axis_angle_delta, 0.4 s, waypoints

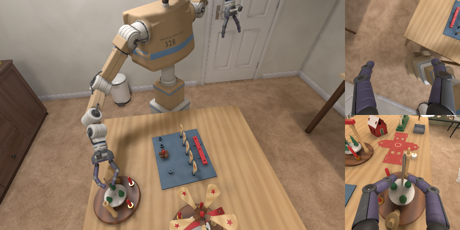R 365 -767 167, 71 -41 -57, -50 -87 0, 23, tips 0 -20 146, 0 19 147. L 290 300 459, 33 -11 -94, -23 -97 3, 126, tips 0 75 146, 0 -74 147. Base. Camera 811 -807 920, -49 50 -71, 74 67 -3

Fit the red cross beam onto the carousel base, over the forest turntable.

right position: -0.7 0.3 0.5; gripper: 3.3; thumb: 0.0 -0.7 0.0; index: 0.0 0.8 0.0
left position: 0.0 0.0 0.0; rotation: -0.71 -0.70 -0.01 0.1
base: 0.0 0.0 0.0
